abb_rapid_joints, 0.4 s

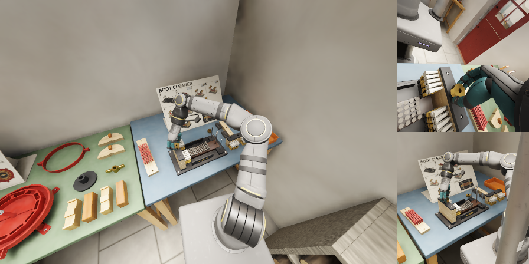R joints -143 -57 -100 86 -19 85 -95, 417 154 143, 1 1 -100, -71 70 0, 23, tips 11 20 104, 20 56 105, 5 55 104. Torso joints 507. Base. Camera 18 140 658, 66 -16 -74, -23 -97 0
MoveAbsJ [-142.5,-56.9,-99.9,86.3,-19.0,85.5,-95.2], vmax, fine, tool0;
g_MoveTo 22.7;
Set_thumb [11.0,20.2,104.3];
Set_index [20.4,56.0,105.1];
Set_middle [5.1,55.0,104.2];
Set_torso [506.6];
Set_base [0.0,0.0,0.0];

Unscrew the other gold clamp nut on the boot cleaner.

MoveAbsJ [-163.0,-62.1,-103.0,70.7,-34.2,115.9,-134.9], vmax, fine, tool0;
g_MoveTo 24.0;
Set_thumb [10.6,19.0,104.4];
Set_index [20.4,57.2,105.2];
Set_middle [5.2,56.0,104.2];
Set_torso [505.5];
Set_base [-0.1,0.0,0.0];
